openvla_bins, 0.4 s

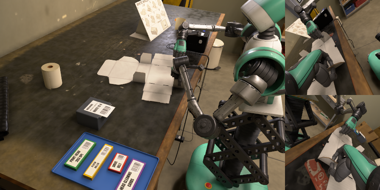R 241 -208 1515, -7 84 53, -17 52 -84, 0, tips 18 35 106, 19 50 107, 6 44 70, -10 40 62, -21 40 56. L 203 -64 1319, -5 78 62, -17 61 -77, 0, tips 18 -35 106, 20 -51 106, 6 -43 70, -10 -41 63, -21 -39 57. Base. Camera 748, 5 -81 -59

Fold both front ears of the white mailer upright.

128 128 128 128 128 128 0 128 128 128 128 128 128 128 128 127 128 128 126 128 128 127 128 128 128 128 128 128 0 128 126 128 128 130 128 128 128 125 128 128 125 128 128 126 128 128 128
